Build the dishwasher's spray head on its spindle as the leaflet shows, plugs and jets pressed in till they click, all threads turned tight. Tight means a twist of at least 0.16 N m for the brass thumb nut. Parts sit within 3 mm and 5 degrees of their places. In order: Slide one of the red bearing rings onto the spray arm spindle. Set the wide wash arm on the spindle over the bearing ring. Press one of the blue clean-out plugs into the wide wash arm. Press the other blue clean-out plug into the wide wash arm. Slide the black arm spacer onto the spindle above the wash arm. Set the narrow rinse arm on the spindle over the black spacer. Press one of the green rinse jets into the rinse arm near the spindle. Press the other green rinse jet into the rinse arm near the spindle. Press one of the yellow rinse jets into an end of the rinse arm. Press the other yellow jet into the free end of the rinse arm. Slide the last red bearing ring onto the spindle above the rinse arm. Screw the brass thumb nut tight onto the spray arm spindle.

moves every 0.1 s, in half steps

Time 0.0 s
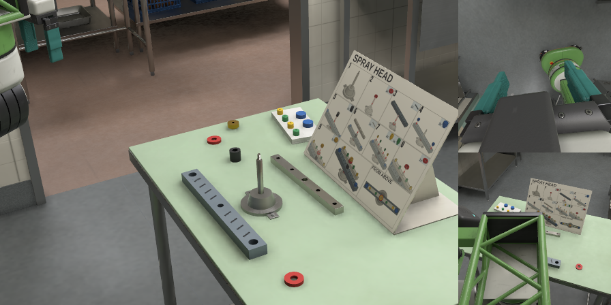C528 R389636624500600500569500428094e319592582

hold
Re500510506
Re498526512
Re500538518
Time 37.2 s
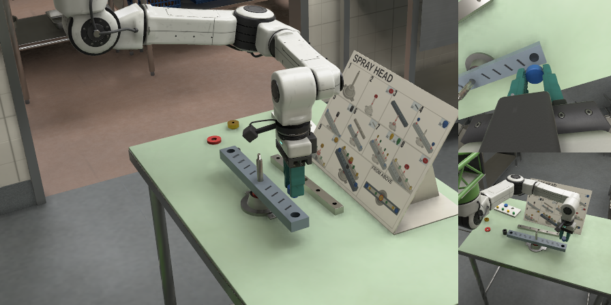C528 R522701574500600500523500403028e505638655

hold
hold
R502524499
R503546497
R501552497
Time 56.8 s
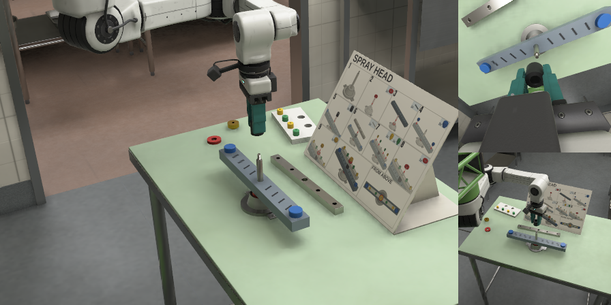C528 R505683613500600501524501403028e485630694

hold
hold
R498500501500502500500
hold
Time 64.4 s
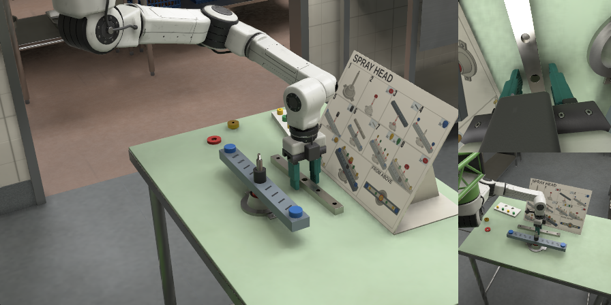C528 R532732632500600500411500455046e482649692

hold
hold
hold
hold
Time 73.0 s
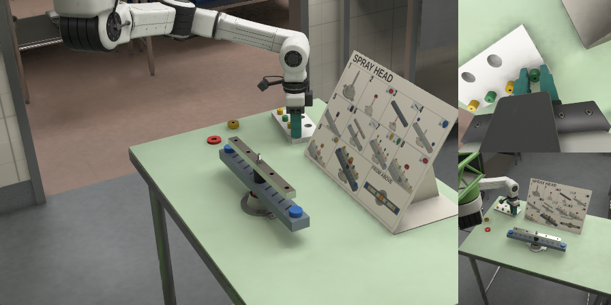C528 R531729693500600500491500400020e455647713

hold
hold
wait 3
R499468498
R496436493500498500500
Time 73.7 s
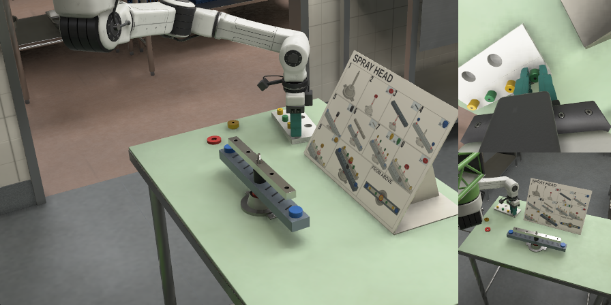C528 R531727693500600500491500400017e454646714

R488418477500494500500
R476422453500490500500e492456513
R469434432500488500500e493460511
R461448420501488502500e499474504
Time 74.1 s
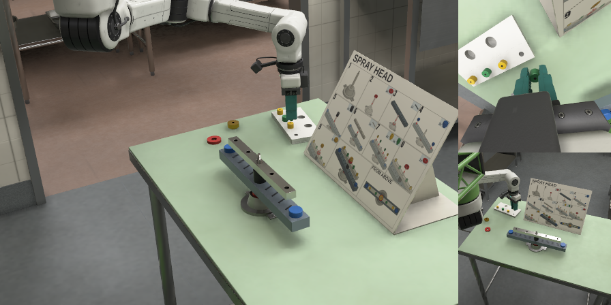C528 R527711684501600501498501400017e452637716

R458460413499488503500e504482501
R457466409498488501500e506484500
R456468407498490501500
R456468407498490501500
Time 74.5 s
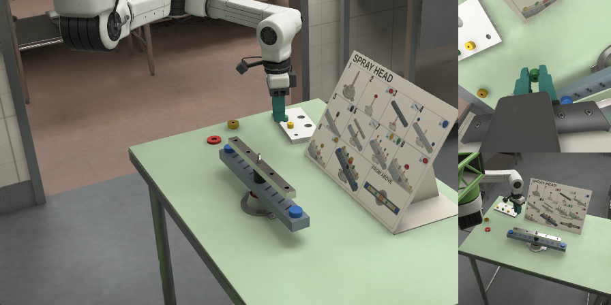C528 R518703666500600500506500400017e453634716

R457468409500488500500
R455470410501488502500
R457468409499488503500e542490480
R457468409498488501500e548488473
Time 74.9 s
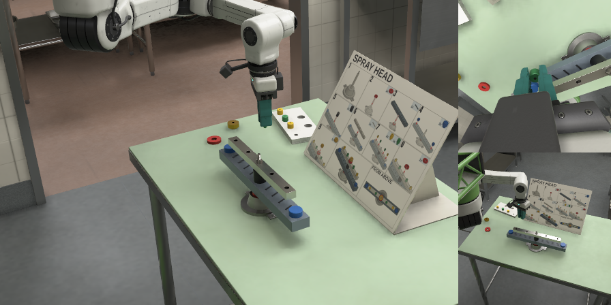C528 R508696647500600500515500401017e460632713

R456470413500490500500e551490470
R459472417500490500500e554492467
R468476430498492501500
R475482449498494501500
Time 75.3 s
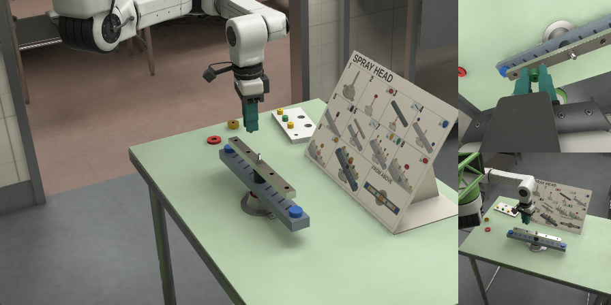C528 R500691630500600500522500402017e471630707

R487490473
R494496489
hold
hold
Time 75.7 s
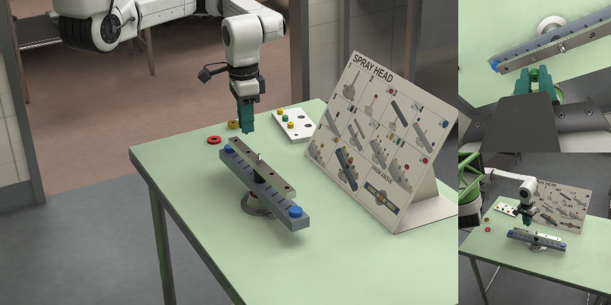C528 R498689626500600500523500403017e473630705

R500526500
R503550501
R503552501
R501542502
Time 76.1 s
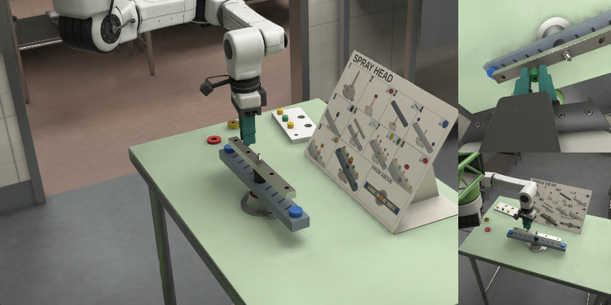C528 R499698626500600500523500403017e473635705

R498532501
R500526500
R500522500e499506498
R500520500
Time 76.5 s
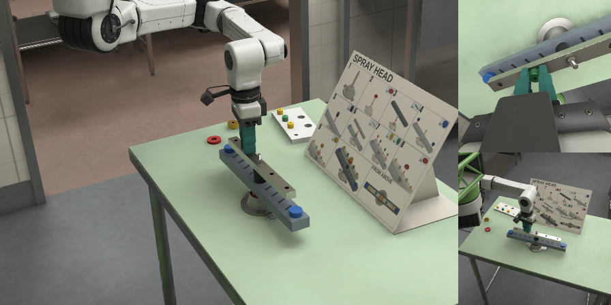C528 R499704626500600500523500403017e472639704

R500520500
R500520500
R500518500
R500514500
R500500500
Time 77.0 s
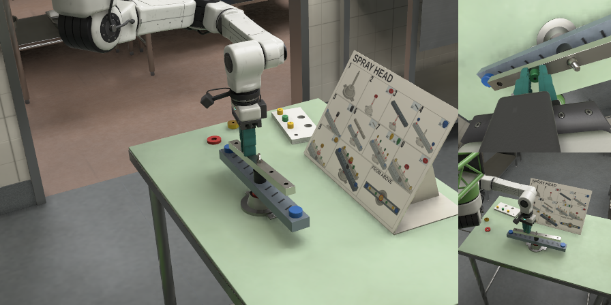C528 R499705626500600499523499403017e472640704

R499486498
R499484498
hold
R500496500
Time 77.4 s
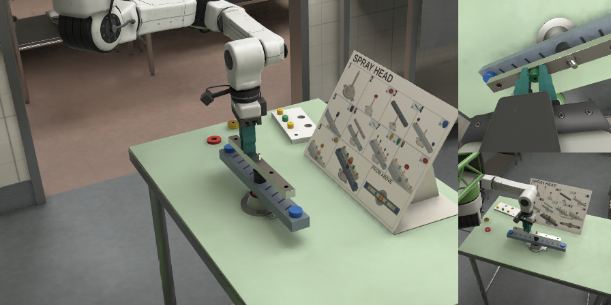C528 R498703626500600500523500403017e473639704

hold
hold
R500502500
R500506500500500500514
R500506500
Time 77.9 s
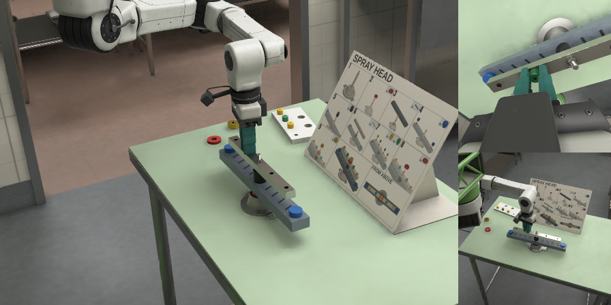C528 R499704626500600500523500403017e472639704

hold
hold
hold
hold
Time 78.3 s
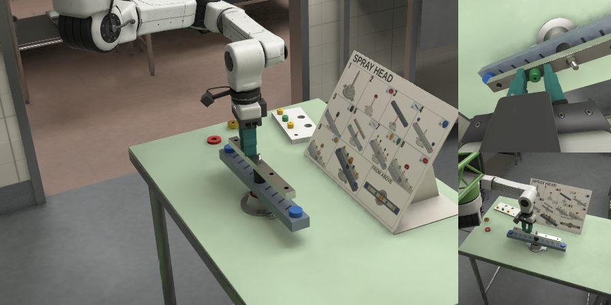C528 R499704626500600500523500403031e472639704

R500494500
R501468504500498500500
R503444516500496500503e492464513
R514444548500496500500e468458530
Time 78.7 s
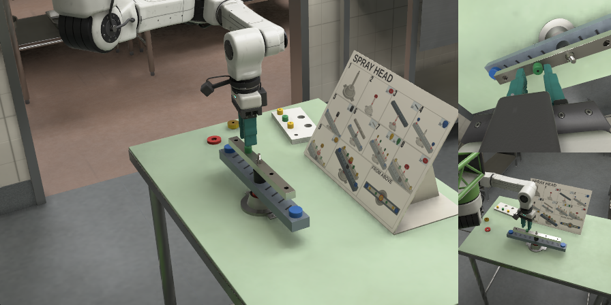C528 R499696629500600500525500403031e472636705

R522460579500496500500e441464545
R527482599500494500500
R530498602500494500500
R530510604500494500500
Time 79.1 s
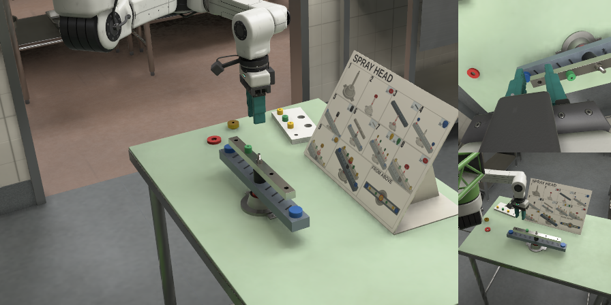C528 R505693646500600500528500404034e458631715

R530514604500494500500
R528516602502494499500e445528518
R528516602502494499500e452528514
R528516602500494500500
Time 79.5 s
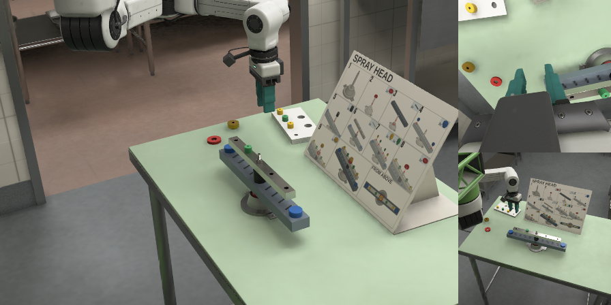C528 R512697671500600500533500405034e446635719

R530516604500494500500
R530516602502494499500
R530516602502494499500
R530516602502494499500
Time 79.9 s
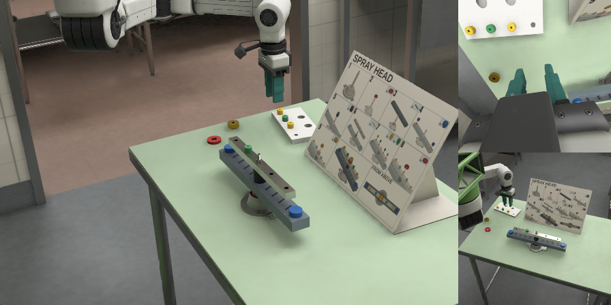C528 R518700693499600500537500407034e441637720

R528520602502494499500e500500500
R527530599502494499500e508504497
R526544590500494500500
R520566567499494498500
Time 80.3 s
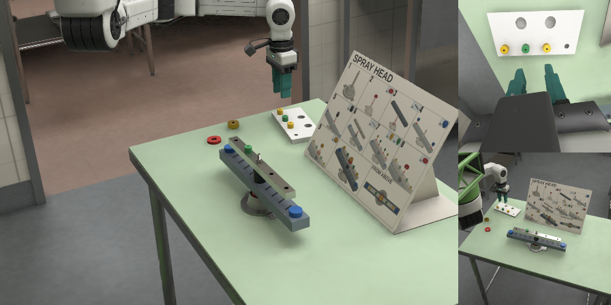C528 R524708713499600499541500409034e442639720

R514580542501496497500
R506576519
R501560504e508526491
R499534498
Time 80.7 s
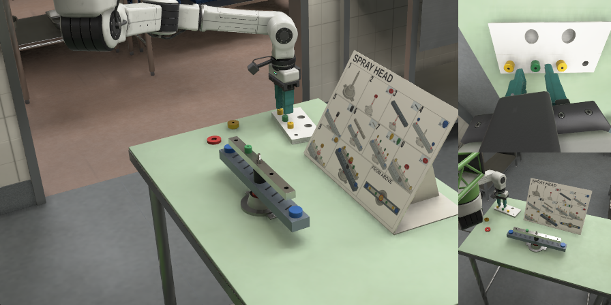C528 R525722717500600500542500409034e444647717

hold
hold
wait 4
R501498497
hold
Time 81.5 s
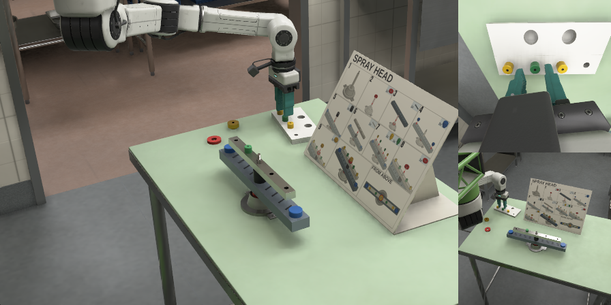C528 R525723717500600500542500409034e444647717

hold
hold
R500514500
R498526501
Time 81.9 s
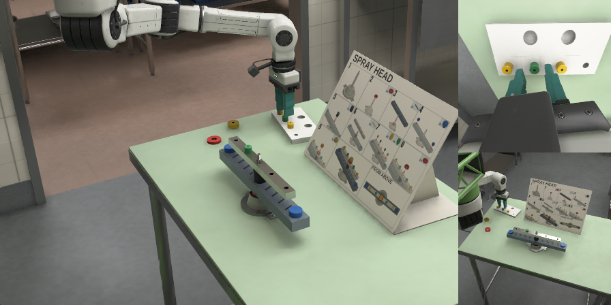C528 R525724716500600500542500409034e444648717

R498530501
R500522500
hold
R500504500500498500500
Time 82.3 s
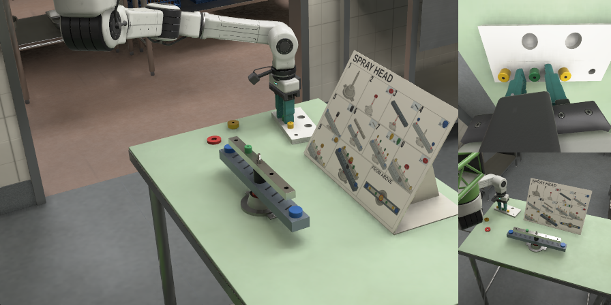C528 R525729716500600500542500409034e445650716

hold
R500500500500500500474
hold
hold
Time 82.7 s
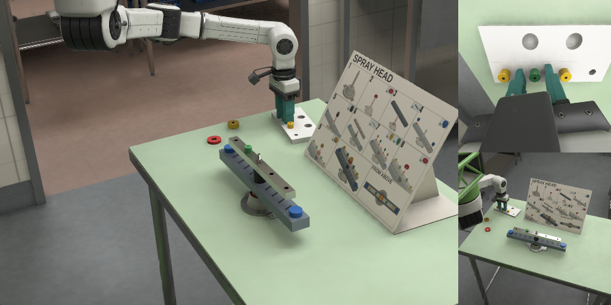C528 R525729717500600500542500409029e445651716

hold
hold
hold
hold
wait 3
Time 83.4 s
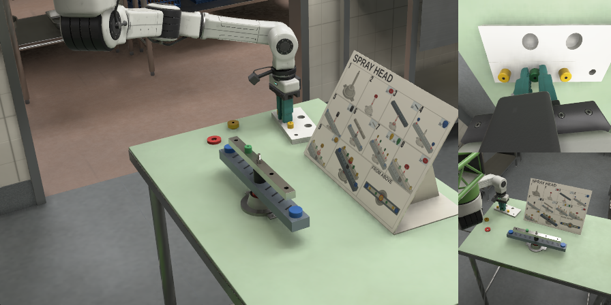C528 R525729717500600500542500409017e445651716

R499466496
R499434490
R496420463e492456515
R492428433e496460512
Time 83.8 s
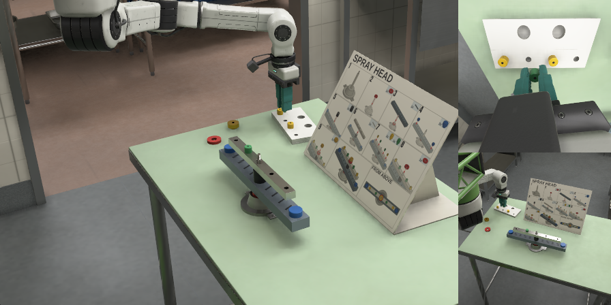C528 R525716711500600500542500409017e443645718

R489442409e500472506
R487458399e509482501
R488468394
R487474392
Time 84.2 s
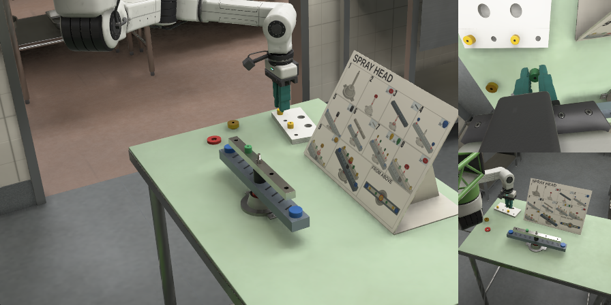C528 R522707690500600500542500409017e444640719

R488476390
R489478390e538494487
R488478390
R487478391
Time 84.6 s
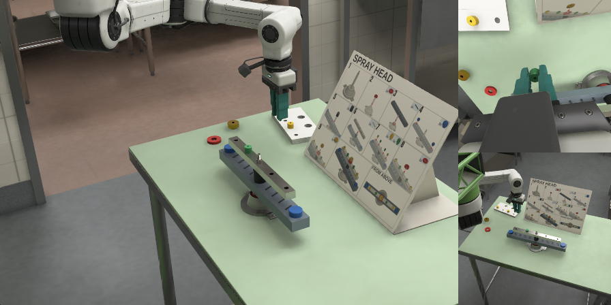C528 R519703667500600500542500409017e452640716

R487478391
R487478392e559498470
R487478392e563496466
R489478392e568498458
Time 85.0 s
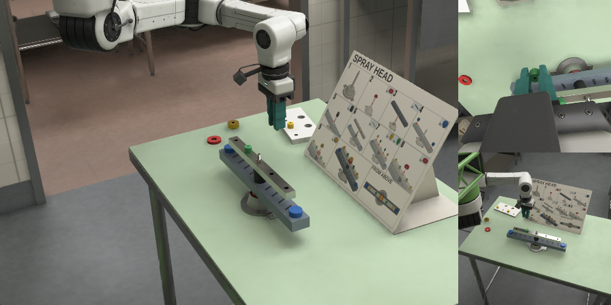C528 R516698644500600500542500409017e464639710

R489478390e571498453
R487478391e574496444
R487478391e574496437
R487478392e572496432
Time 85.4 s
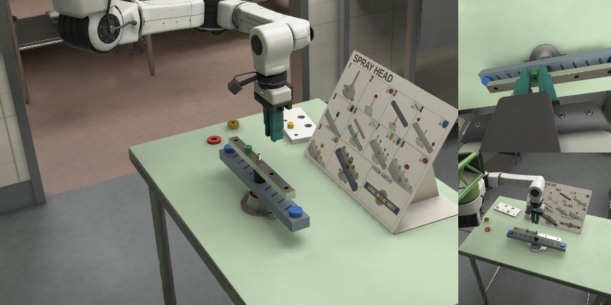C528 R514694621500600500542500409017e479639698

R488480394e570492426
R490480400
R491482417
R492486437
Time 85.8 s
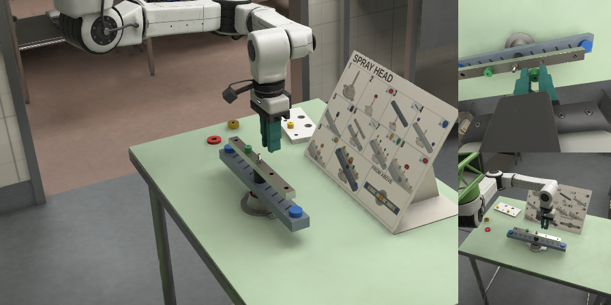C528 R511690602500600501542500409017e493637683

R494494464
hold
hold
hold
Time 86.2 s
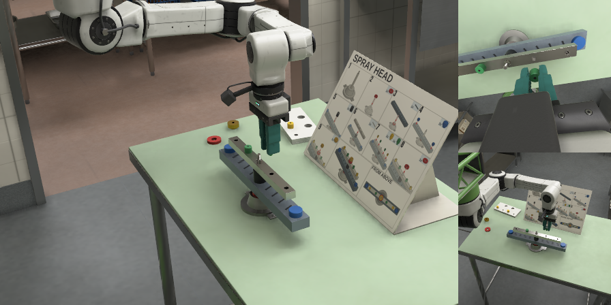C528 R511689599500600500542500409017e495637679

R501524502
R501548502
R501552502
R498542501
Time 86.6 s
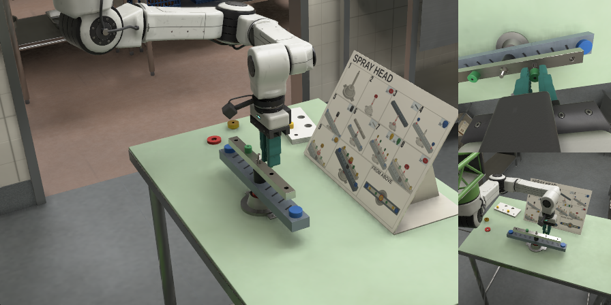C528 R511698599500600500542500409017e494642679

R500532500e496512501
R500526500
R500520500
R499520498
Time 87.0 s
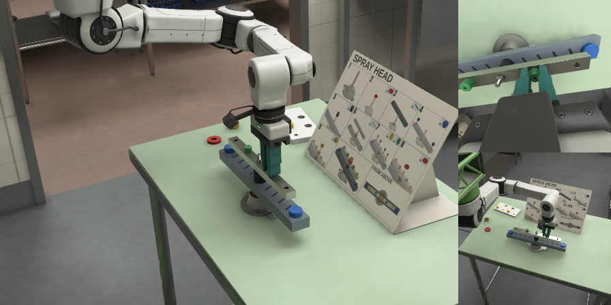C528 R511703599500600500542500409017e493645679

R499520498
R500520500
R500518500
R500514500
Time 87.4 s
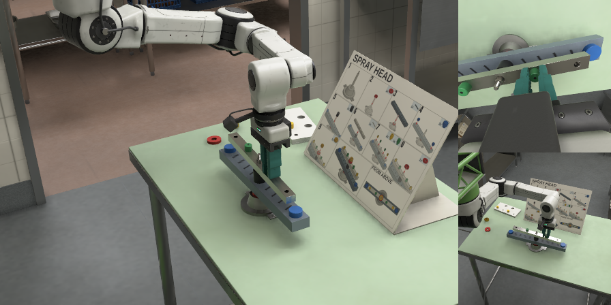C528 R511705599500600500542500409017e493646679

R500500500
R500486500
R500484500
hold
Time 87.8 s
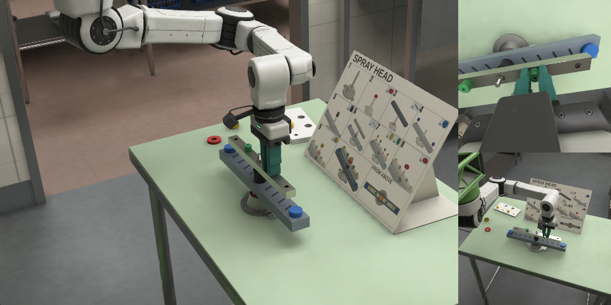C528 R511703599500600500542500409017e493646680

hold
hold
R500502500
R500506500501500502514
hold
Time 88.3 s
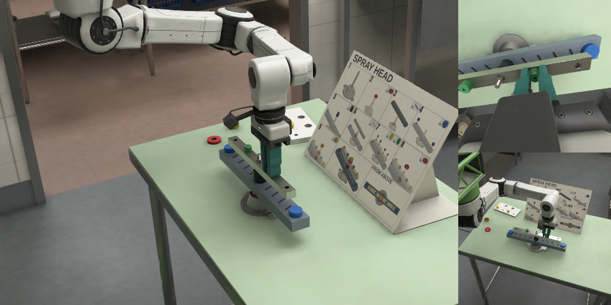C528 R511704599499600500542500409017e493646680

hold
hold
hold
hold
R500496500
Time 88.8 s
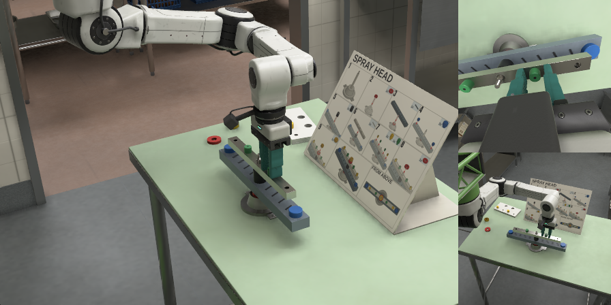C528 R511704599499600500542500409031e493646679

R500470506e502480506
R502444518499500498503e499464515
R508442550e480462542
R513460582e458474565
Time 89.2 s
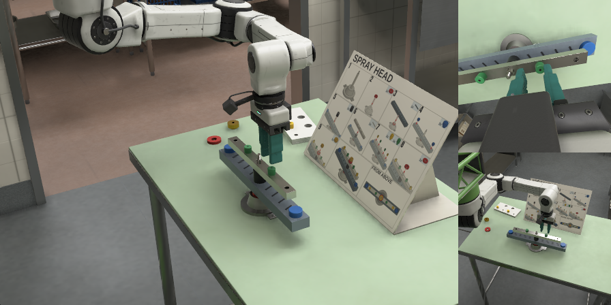C528 R512695604500600500542500409031e491640684

R515480602e443486574
R515496607e436492572
R517508608e434494566
R517512608
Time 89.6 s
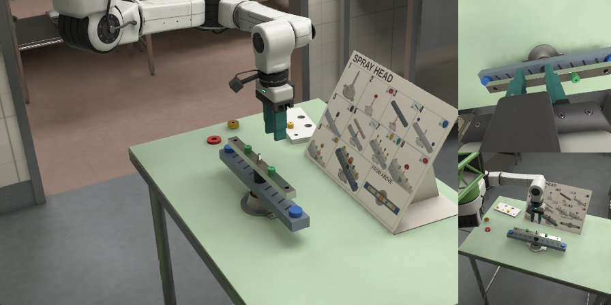C528 R515693623500600500542500409034e478638700

R517514606
R517514606
R517514606e439496539
R517514606e442490536
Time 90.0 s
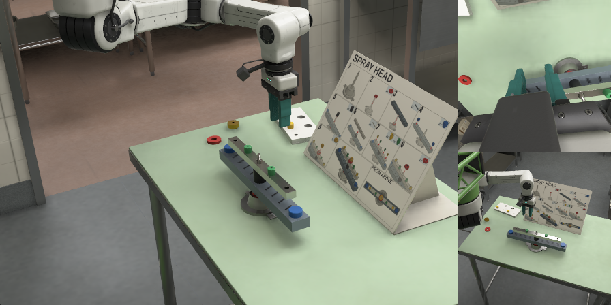C528 R519696649500600499542499409034e464638710

R515514607e445494531
R515514607
R517512606
R517514606
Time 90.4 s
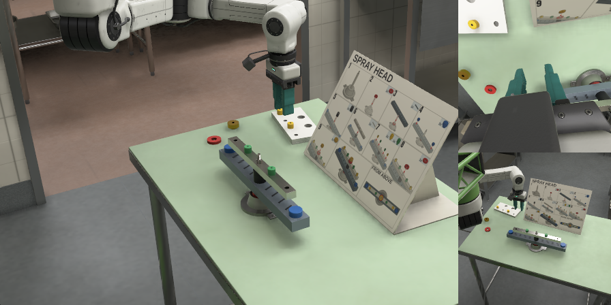C528 R523699671500600499542499409034e453638716

R517516606
R517520606e478496510
R517530602
R513540597
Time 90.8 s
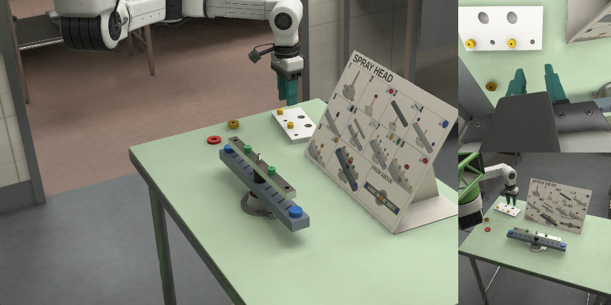C528 R527704694500600499542499409034e448639718

R511562572
R507578546
R504576520502500499500
R500560506e503528491
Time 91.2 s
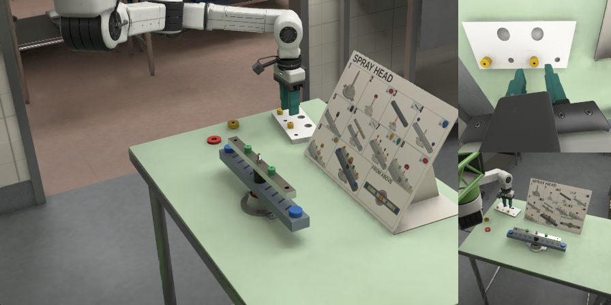C528 R528719705500600499542500409034e448647716

R499534498e505508496
Re502502499
hold
R500498500
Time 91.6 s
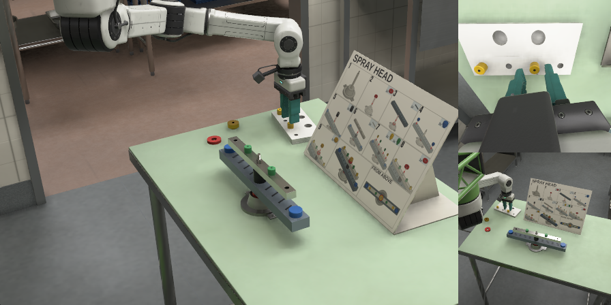C528 R528723705500600500542500409034e448648716

R500500500
R500512500
R500524500
R500528500
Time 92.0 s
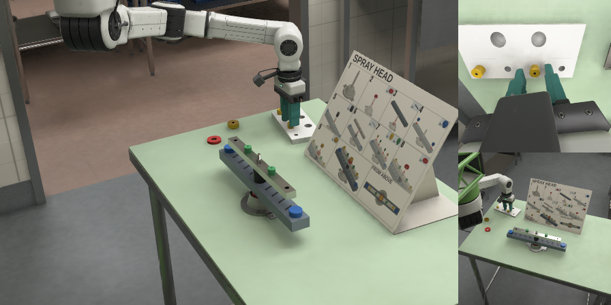C528 R528726705500600500542500409034e448650715

R500522500
R500512500
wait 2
R499500498500500500474
hold
